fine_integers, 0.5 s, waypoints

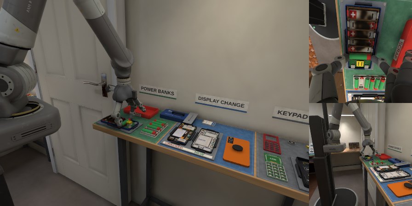R 425 -138 38, 3 1 -100, 99 16 3, 63, tips 0 -45 176, 30 123 158, 0 41 178, -30 120 161. Base. Camera -101 -705 406, 75 56 -35, 61 -79 2
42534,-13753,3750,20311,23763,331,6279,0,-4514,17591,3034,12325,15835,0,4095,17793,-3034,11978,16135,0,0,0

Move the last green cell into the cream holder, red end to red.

42687,-14252,6145,19594,24380,336,4581,0,-3573,17470,3034,11667,16395,0,2629,17546,-3034,11635,16403,0,0,-3
